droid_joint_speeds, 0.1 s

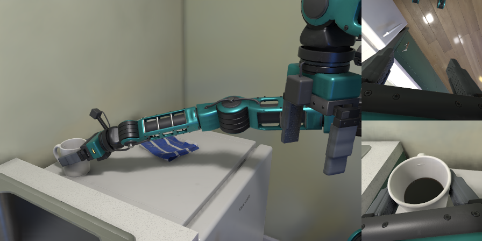R joints 82 38 -103 23 -119 15 47, 739 -583 61, 82 -42 -40, -46 -89 0, 82. L joints 132 9 -91 85 -49 98 -101, 346 -29 289, 0 0 -100, 0 100 0, 94. Torso joints 124. Camera 650 328 511, -25 -89 -38, -96 28 -1

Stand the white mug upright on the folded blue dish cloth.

[0.17, 0.18, -0.04, 0.35, -0.30, 0.17, 0.28, 0.37, 0.01, 0.02, 0.01, 0.03, 0.01, -0.01, 0.01, 0.00, 0.000]
